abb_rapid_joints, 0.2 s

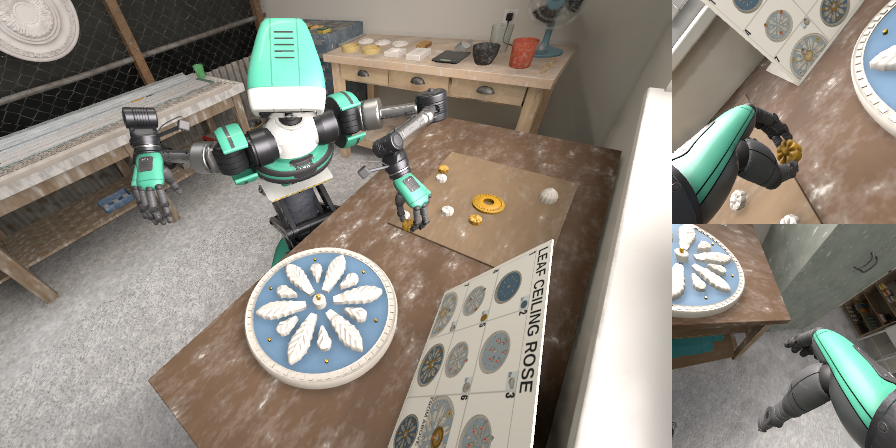R joints 112 129 -41 136 109 -95 33, 284 -414 1021, -2 1 -100, 93 -36 -2, 96, tips 15 -12 123, 21 106 124, 4 107 126, -12 107 121, -28 104 102. L joints 124 50 -93 115 67 -85 77, 571 144 890, -1 0 -100, -98 -18 1, 28, tips 15 -26 124, 24 -68 126, 6 -69 125, -10 -43 56, -22 -42 51. Torso joints 108. Base. Camera 1060 -273 1486, -68 27 -68, 46 88 -10
T_ROB_R: MoveAbsJ [112.1,128.7,-41.4,136.5,108.5,-95.0,33.2], vmax, fine, tool0;
T_ROB_R: g_MoveTo 96.0;
T_ROB_R: Set_thumb [15.1,-12.2,123.0];
T_ROB_R: Set_index [21.1,105.9,124.1];
T_ROB_R: Set_middle [3.9,106.7,125.5];
T_ROB_R: Set_ring [-12.2,106.9,121.3];
T_ROB_R: Set_little [-28.3,104.3,102.3];
T_ROB_L: MoveAbsJ [124.1,49.8,-93.3,115.1,67.3,-84.5,76.7], vmax, fine, tool0;
T_ROB_L: g_MoveTo 27.7;
T_ROB_L: Set_thumb [15.2,-26.1,124.3];
T_ROB_L: Set_index [23.8,-68.4,125.5];
T_ROB_L: Set_middle [5.7,-69.2,125.1];
T_ROB_L: Set_ring [-10.0,-42.6,56.0];
T_ROB_L: Set_little [-21.8,-41.6,51.0];
Set_torso [107.5];
Set_base [0.0,0.0,0.0];

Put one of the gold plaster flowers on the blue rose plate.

T_ROB_R: MoveAbsJ [112.1,128.8,-41.8,136.6,108.4,-94.8,33.1], vmax, fine, tool0;
T_ROB_R: Set_thumb [14.9,-12.0,123.1];
T_ROB_R: Set_index [21.1,105.6,124.3];
T_ROB_R: Set_middle [3.9,106.5,125.5];
T_ROB_R: Set_ring [-12.1,106.7,121.3];
T_ROB_R: Set_little [-28.3,103.7,102.7];
T_ROB_L: MoveAbsJ [122.8,39.4,-92.7,109.1,66.4,-85.9,80.9], vmax, fine, tool0;
T_ROB_L: g_MoveTo 12.8;
T_ROB_L: Set_thumb [18.1,-52.2,115.5];
T_ROB_L: Set_index [21.5,-53.5,121.5];
T_ROB_L: Set_middle [5.4,-54.3,119.7];
T_ROB_L: Set_ring [-10.3,-42.0,56.1];
T_ROB_L: Set_little [-21.2,-41.2,51.4];
Set_torso [108.6];
